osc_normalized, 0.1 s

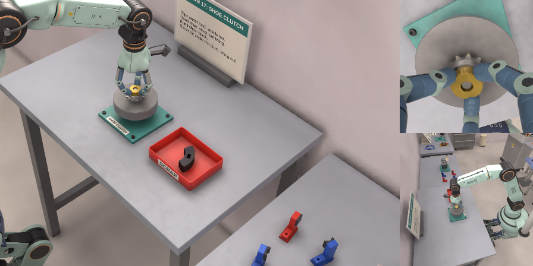R 486 63 116, 0 0 -100, -60 -80 0, 25, tips 0 -20 145, 19 5 145, -14 15 145. Base. Camera 37 -1048 1155, 37 60 -71, 88 -46 6

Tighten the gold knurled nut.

[0.000, 0.000, 0.000, 0.000, 0.000, 0.000, 0.51, 0.000, 0.000, 0.000, 0.000, 0.000, 0.000, 0.000, 0.000, 0.000, 0.000, 0.000, 0.000]
